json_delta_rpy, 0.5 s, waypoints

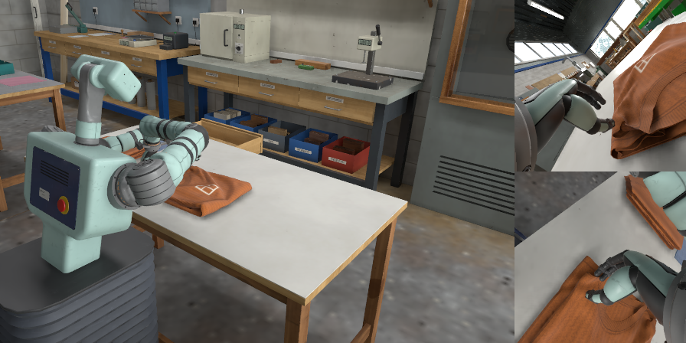R 436 177 865, -2 -45 -89, 7 89 -45, 29, tips 12 18 105, 18 60 105, 3 60 105. L 664 192 864, 13 -50 -86, -22 83 -51, 30, tips 13 -18 104, 18 -61 105, 3 -61 105. Base. Camera -546 -1060 1575, 73 55 -40, 61 -79 3

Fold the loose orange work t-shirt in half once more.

{"right": {"position": {"x": -5.3, "y": -5.0, "z": 57.5}, "rotation": {"roll": 20.8, "pitch": -0.6, "yaw": -14.8}, "grip": 0.37, "thumb": {"thumb_x": 0.2, "thumb_y": -0.1, "thumb_z": 0.0}, "index": {"index_x": 0.0, "index_y": 0.1, "index_z": 0.0}, "middle": {"middle_x": 0.0, "middle_y": 0.1, "middle_z": 0.0}}, "left": {"position": {"x": -8.7, "y": 10.4, "z": 54.0}, "rotation": {"roll": 13.2, "pitch": 3.4, "yaw": 11.6}, "thumb": {"thumb_x": 0.0, "thumb_y": 0.1, "thumb_z": 0.1}, "index": {"index_x": 0.0, "index_y": 0.5, "index_z": 0.0}, "middle": {"middle_x": 0.0, "middle_y": 0.4, "middle_z": 0.0}}, "base": {"forward": 0.0, "left": 0.1, "turn_left": 0.0}}
